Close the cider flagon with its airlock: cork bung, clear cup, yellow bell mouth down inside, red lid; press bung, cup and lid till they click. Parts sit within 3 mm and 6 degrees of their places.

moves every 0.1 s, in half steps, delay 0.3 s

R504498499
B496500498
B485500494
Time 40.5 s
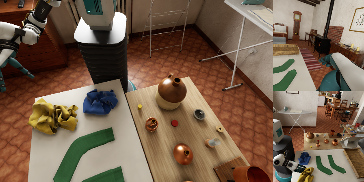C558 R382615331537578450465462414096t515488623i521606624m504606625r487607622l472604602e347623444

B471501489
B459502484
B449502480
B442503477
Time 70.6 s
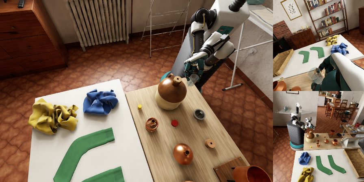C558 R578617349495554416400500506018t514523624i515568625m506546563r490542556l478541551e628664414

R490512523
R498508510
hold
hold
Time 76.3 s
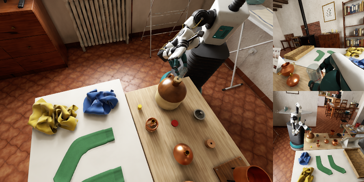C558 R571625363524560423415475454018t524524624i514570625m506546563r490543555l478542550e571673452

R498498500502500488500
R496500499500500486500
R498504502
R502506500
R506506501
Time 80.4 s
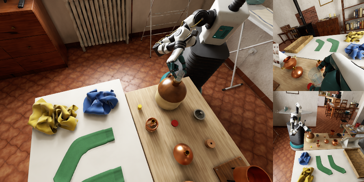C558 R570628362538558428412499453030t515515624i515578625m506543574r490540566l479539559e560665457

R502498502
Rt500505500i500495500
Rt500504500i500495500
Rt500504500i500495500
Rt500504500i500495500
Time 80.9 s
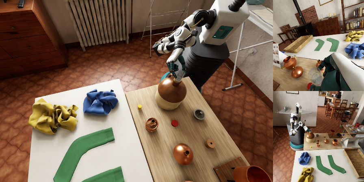C558 R570628362538558428411500454025t515519624i515574625m506543574r490540566l479539559e559664458

Rt500508498i501491498
Rt502526492i504474491m500500497r500500498l500500498
R502500500t504541483i507460481r500500497
R502504500t505544480i507458478m500500497r500500497l500500497
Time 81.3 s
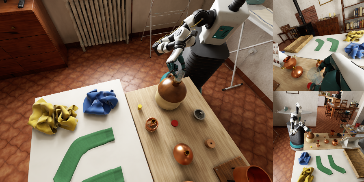C558 R570628362538558428411500453020t515522625i515571626m506543574r490540566l479539559e559663459

R504508501t505545479i507457477m500500497r500500497
R504510501i508457477m500500497r500500497l501501498
R502514498t504543480i507456477m500500497r500500497l501501498
R500518498i507454477m500500497r500500497l500501498
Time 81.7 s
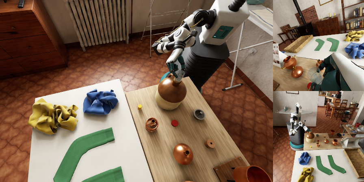C558 R570629362538557428412500453017t516524624i516569625m506543571r490540563l479539557e559663460

R500518498
Rt501540481m500500497r500501497l500500498
hold
Rt501541481i507454476m500501498l500501498
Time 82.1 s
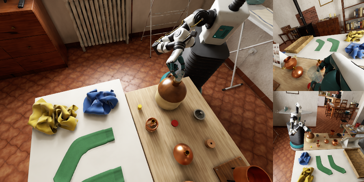C558 R570629362538557427412499453016t518526623i516571625m506543567r490540560l479540554e558664461

hold
Rt500532488i504463485r500501499
R500506498t500512497i501487497r500501500l500499500
R500498498t500499500i500501500m500499501r500500501l500499501
R503494496t500498499i499504500r500499501
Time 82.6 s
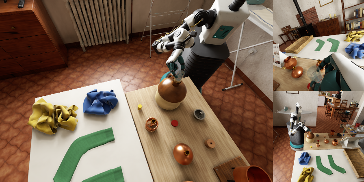C558 R570630362538557427412499453016t518526624i516571625m506544564r491541557l478541552e558664462

R502490498t500497499i499506500
R504470501t499487500i499513500m500500504r500499504l501499502
R502446502t498487500i499508500m500500506l501498503
R487424504498500500500t497491501i499504500m500500506r500499504l501499505
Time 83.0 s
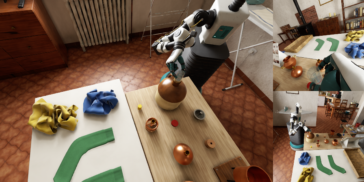C558 R570629362538558428412500453021t518522624i517573625m506543565r491541558l478541553e558663461

R467420500t498499500m500500505
R439454489500498500500m500500504r500500502l500500503
R419498474r499500502
R412534469l500500502
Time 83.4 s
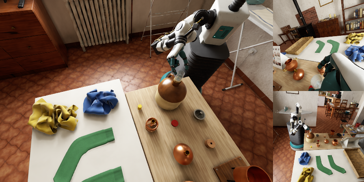C558 R567618362538557427412500453038t516509624i516582625m506543571r491539562l479539557e556658456

R418552468498498500500r500500502l500500501
R422566468
R426572473498500500500r500501501
R433580478
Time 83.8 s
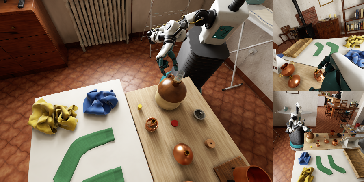C558 R551619357539557428412501452036t515511624i515582625m506543574r490539564l479539559e545644466

R436584481498500500500
R440590484
R445590487
R451594492
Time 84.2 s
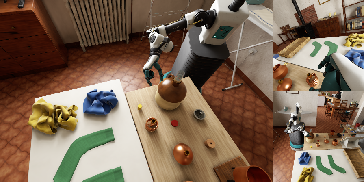C558 R536635351540556428413501451036t515511624i515582625m506543574r490540566l479539559e545644471

R456594494498500500500
R462598496
R468596497
R476584498
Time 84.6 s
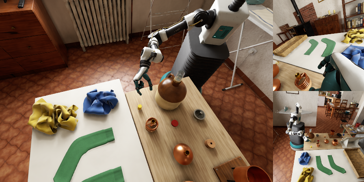C558 R524655348541556428413501451036t515511624i515582625m506543574r490540566l479539559e549653470

R486566500
R494544497
R501528496
R502512498
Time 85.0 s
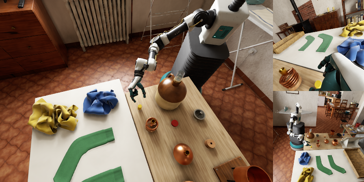C558 R518674347542555428413501451036t515511624i515582625m506543574r490540566l479539559e555660467

hold
hold
hold
hold
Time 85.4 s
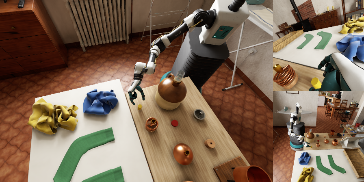C558 R517680346541555427413501451036t515511624i515582625m506543574r490540566l479539559e557664465

hold
R501494504
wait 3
R505508495498498502500t500505500i500495500
R508520487
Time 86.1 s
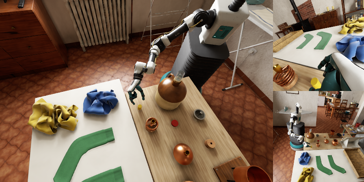C558 R517680346541555427413501451036t515511624i515582625m506543574r490540566l479539559e557663466

R511526484t500505500i500495500
R513522486t500504500i500495500
R510518490
R507514493t500503500i500496500
R505508495t500503500i500496500
